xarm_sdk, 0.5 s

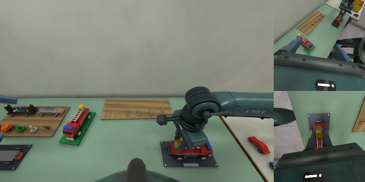R 307 -157 105, 1 -1 -100, 98 19 1, 25. L 290 335 278, 38 -73 -57, -90 -42 -6, 110. Base. Head 0 40. Camera 114 0 509, 77 0 -64, 0 -100 0
right.set_servo_cartesian([307.1, -157.1, 104.6, 179.7, 0.6, 101.1])
right.set_gripper_position(191)
left.set_servo_cartesian([289.6, 335.1, 278.2, -174.0, -55.4, -69.8])
left.set_gripper_position(850)
base.move(0.0, 0.0, 0.0)
head.move(-0.1, 39.9)

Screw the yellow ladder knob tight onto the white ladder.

right.set_servo_cartesian([306.2, -158.0, 103.7, 179.4, 0.3, 35.0])
right.set_gripper_position(105)
left.set_servo_cartesian([289.7, 334.9, 278.1, -174.0, -55.3, -69.8])
base.move(0.1, 0.0, 0.0)
head.move(0.0, 39.9)
